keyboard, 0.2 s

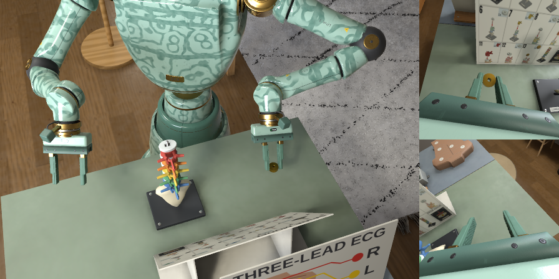R -360 997 628, -2 76 -65, -100 0 4, 61. L 182 1082 729, 8 74 -67, -99 1 -11, 26. Base. Camera 1218, 0 80 60, 100 0 0

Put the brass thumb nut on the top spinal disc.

L> a34 r36 s17 q3 x10
